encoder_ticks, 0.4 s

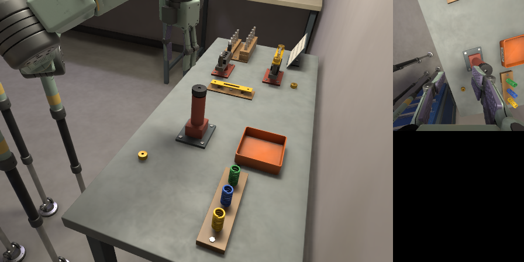R joints 58 117 -64 106 -55 104 -7, 617 32 1067, 0 0 -100, 92 -40 0, 57. Torso joints 606. Base. Camera 799 -657 1394, -13 77 -63, 98 21 5
2710,3383,1324,3259,1422,3236,1970,57,606,0,0,2048

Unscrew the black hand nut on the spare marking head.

2704,3389,1278,3217,1400,3222,2462,58,607,0,0,2048
